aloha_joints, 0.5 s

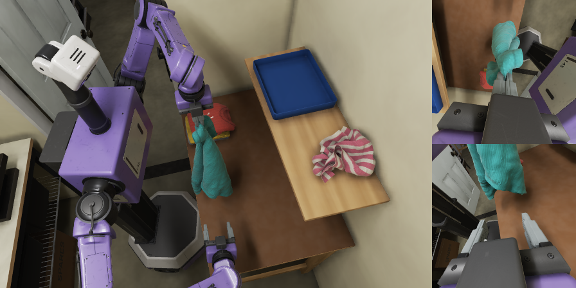R joints 81 80 79 106 -8 -82 -69, 399 -231 213, -20 85 -48, 98 16 -12, 70. L joints 152 17 71 92 7 -115 27, 360 5 526, -1 -1 -100, -97 -23 1, 5. Torso joints 844. Base. Camera 490 -502 1223, -9 52 -85, 100 4 -8
[2.658, 0.294, 1.234, 1.598, 0.117, -2.000, 0.479, 0.05, 1.417, 1.402, 1.382, 1.855, -0.147, -1.431, -1.202, 0.74, 0.844, 0.000, 0.000, 0.000]

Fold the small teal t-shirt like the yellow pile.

[2.658, 0.294, 1.235, 1.598, 0.117, -2.000, 0.479, 0.07, 1.323, 1.468, 1.304, 1.891, 0.088, -1.357, -1.188, 0.74, 0.844, 0.000, 0.000, -0.001]
